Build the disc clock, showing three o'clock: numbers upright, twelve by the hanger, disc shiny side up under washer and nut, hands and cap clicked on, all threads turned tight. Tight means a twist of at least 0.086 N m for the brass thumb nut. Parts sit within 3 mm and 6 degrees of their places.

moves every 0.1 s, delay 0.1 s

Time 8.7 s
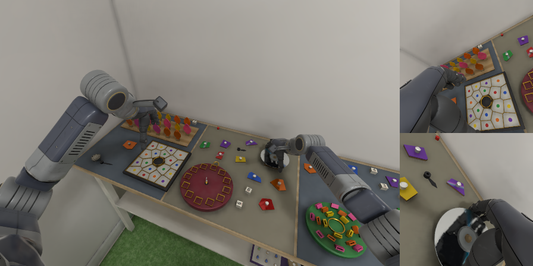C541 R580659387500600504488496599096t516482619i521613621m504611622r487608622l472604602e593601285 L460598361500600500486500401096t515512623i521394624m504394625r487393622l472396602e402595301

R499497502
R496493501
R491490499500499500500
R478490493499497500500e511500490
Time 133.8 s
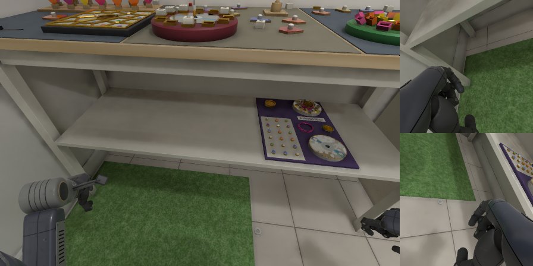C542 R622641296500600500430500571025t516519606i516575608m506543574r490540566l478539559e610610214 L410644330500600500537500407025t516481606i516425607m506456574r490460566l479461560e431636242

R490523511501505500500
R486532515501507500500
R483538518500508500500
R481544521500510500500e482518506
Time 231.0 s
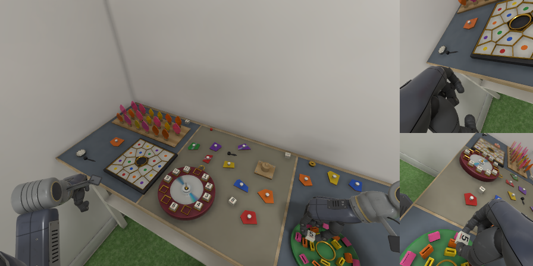C542 R570638300490598482413500550006t515532624i515561625m506545564r490542556l478541551e608607225 L404644330500600500538500407025t516481606i516425607m506456574r490460566l479461560e423635242

R438500515502501500500e494509522
R438500515502502500500e493508524
R438500515501503500500
R438500515501503499500
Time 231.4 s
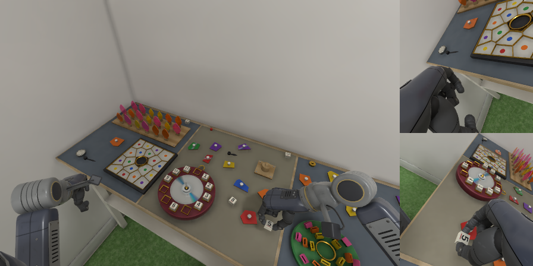C542 R544638307490598484414500551006t515532624i515561625m506545564r490542556l478541551e606610240 L404643330500600500538500407025t516481606i516425607m506456574r490460566l479461560e423635242

R438500515
R438499516
R439500517501499500500e482498538
R440500518501498500500e479495538
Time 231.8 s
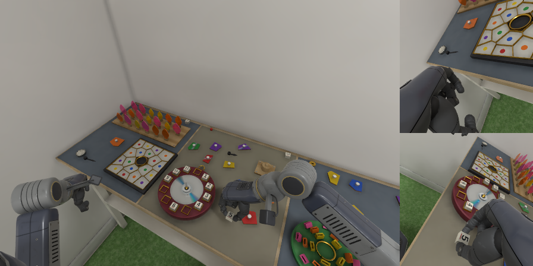C542 R517637313491598485415500552006t515532624i515561625m506545564r490542556l478541551e598611260 L404643330500600500538500407025t516481606i516425607m506456574r490460566l479461560e423635242

R442501518501497500500e476495535
R445503517500497501500e475495529
R456506515500497501500
R469508511
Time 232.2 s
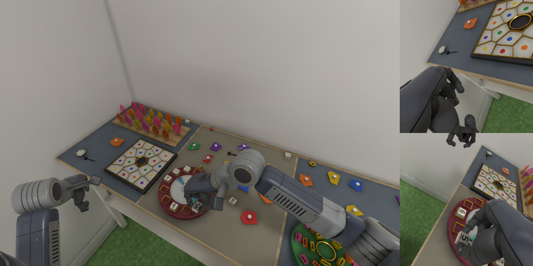C542 R492638320491598484412500548006t515532624i515561625m506545564r490542556l478541551e584608281 L404644330500600500538500407025t516481606i516425607m506456574r490460566l479461560e424635242

R484508507501499500500
R494508503
R498505502
hold
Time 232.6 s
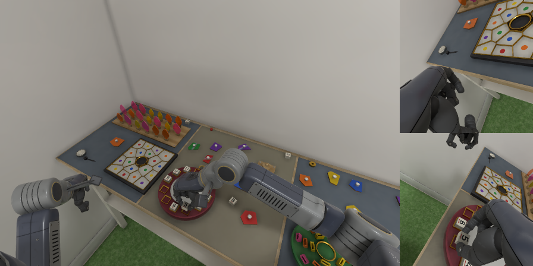C542 R486641323492598484411500546006t515532624i515561625m506545564r490542556l478541551e578607286 L404644330500600500538500407025t516481606i516425607m506456574r490460566l479461560e424635242

R499501500
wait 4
R499502500
hold
hold
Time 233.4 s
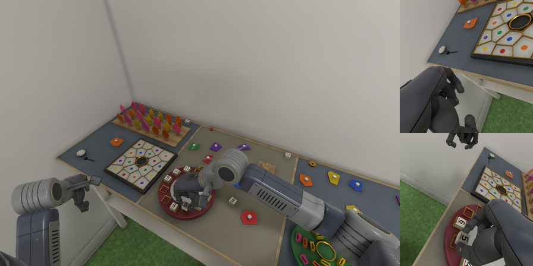C542 R486642323491598485411500547006t515532624i515561625m506545564r490542556l478541551e578608286 L404644330500600500538500407025t516481606i516425607m506456574r490460566l479461560e424635242

hold
R499504499
R499507499500501500500
R499511500
R498513500500501499500
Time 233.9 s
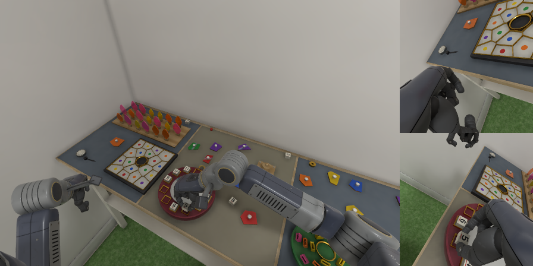C542 R487643323491598484412500547006t515532624i515561625m506545564r490542556l478541551e578609285 L404644330500600500538500407025t516481606i516425607m506456574r490460566l479461560e424635242

R498511500
R499507500t501511497i502490497m500500499r500501500
Rt500504499i500496499m500500499
Rt500499500i500501500m500500501r500499500
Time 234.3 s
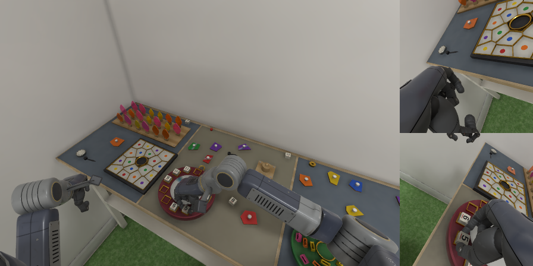C542 R487647323492598484412500548006t515531624i515561625m506545563r490542556l478541551e577610284 L404644330500600500538500407025t516481606i516425607m506456574r490460566l479461560e424635242

Rt500498500i500502500m500500501r500499500
Rt500497500i500503500
hold
R498501499
R498501499
